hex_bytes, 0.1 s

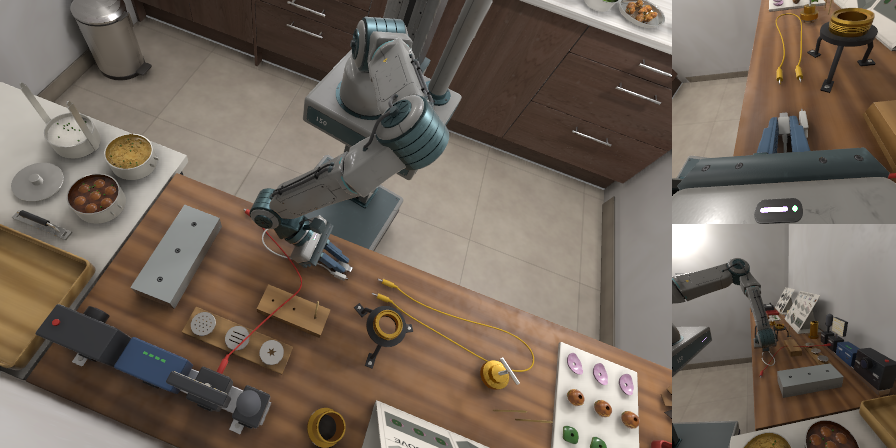R 134 866 356, 78 55 -31, -36 0 -93, 16. Base. Camera 881, 12 88 47, 99 -14 0

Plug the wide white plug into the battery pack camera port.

87382978E7C080082CEB3800800800
